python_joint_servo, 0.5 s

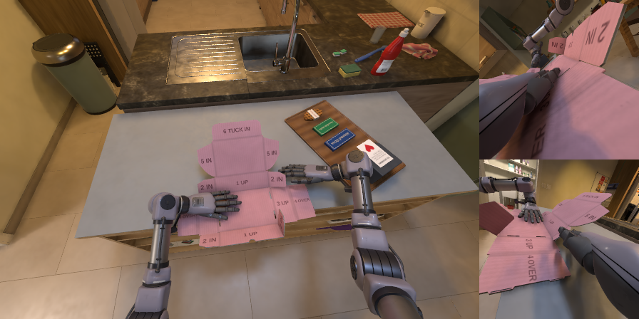R joints 34 17 62 71 -97 -57, 538 -243 834, -27 39 -88, 45 86 24, 29, tips 55 104 74, 30 143 97, 5 154 102, -20 145 97, -44 123 85. L joints 8 0 96 58 -89 -76, 457 91 791, 10 -36 -93, -11 92 -37, 31, tips 55 -104 75, 30 -145 95, 5 -155 100, -20 -144 97, -44 -119 89. Torso joints 451. Base. Head 0 58. Camera 230 0 1550, 53 0 -85, 0 -100 0
right.servo_j([0.586, 0.305, 1.090, 1.238, -1.699, -0.994])
right.gripper.move(0.029)
right.move_thumb(0.055, 0.104, 0.074)
right.move_index(0.030, 0.143, 0.097)
right.move_middle(0.005, 0.154, 0.102)
right.move_ring(-0.020, 0.145, 0.097)
right.move_little(-0.044, 0.123, 0.085)
left.servo_j([0.144, 0.007, 1.680, 1.004, -1.561, -1.329])
left.gripper.move(0.031)
left.move_thumb(0.055, -0.104, 0.075)
left.move_index(0.030, -0.145, 0.095)
left.move_middle(0.005, -0.155, 0.100)
left.move_ring(-0.020, -0.144, 0.097)
left.move_little(-0.044, -0.119, 0.089)
torso.move(0.451)
base.move(0.000, 0.000, 0.000)
head.move(0.000, 1.013)

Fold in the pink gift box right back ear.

right.servo_j([0.513, 0.324, 1.254, 1.322, -1.810, -0.551])
right.gripper.move(0.030)
right.move_little(-0.044, 0.124, 0.084)
left.servo_j([0.143, -0.012, 1.666, 0.932, -1.592, -1.330])
left.gripper.move(0.016)
left.move_thumb(0.056, -0.103, 0.075)
left.move_index(0.030, -0.137, 0.104)
left.move_middle(0.005, -0.148, 0.108)
left.move_ring(-0.019, -0.142, 0.101)
left.move_little(-0.042, -0.114, 0.094)
